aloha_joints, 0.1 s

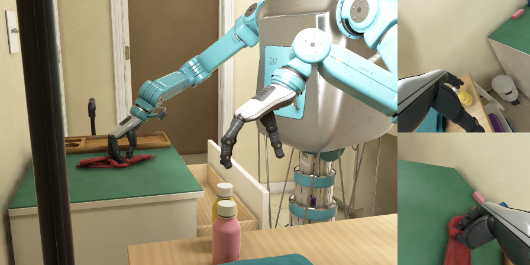R joints 43 44 -59 95 26 -57 51, 532 -247 816, 0 0 -100, 100 2 0, 1, tips 15 37 123, 24 52 125, 4 55 124. L joints 8 49 -2 136 37 -88 34, 407 311 963, 0 0 -100, -100 0 0, 96, tips 15 12 123, 21 -106 124, 4 -106 125. Torso joints 338. Base. Camera 797 955 1185, -38 -89 -23, -92 40 -1
[0.140, 0.850, -0.039, 2.367, 0.638, -1.544, 0.589, 1.00, 0.015, 0.012, 0.123, 0.021, -0.106, 0.124, 0.004, -0.106, 0.125, 0.752, 0.769, -1.030, 1.650, 0.452, -0.993, 0.896, 0.01, 0.015, 0.037, 0.123, 0.024, 0.052, 0.125, 0.004, 0.055, 0.124, 0.338, 0.000, 0.000, 0.000]

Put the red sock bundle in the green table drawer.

[0.143, 0.850, -0.041, 2.368, 0.638, -1.547, 0.590, 1.00, 0.015, 0.012, 0.123, 0.021, -0.106, 0.124, 0.004, -0.106, 0.125, 0.754, 0.776, -1.029, 1.664, 0.461, -1.009, 0.894, 0.00, 0.017, 0.053, 0.117, 0.020, 0.042, 0.121, 0.005, 0.051, 0.123, 0.338, 0.000, 0.000, 0.000]
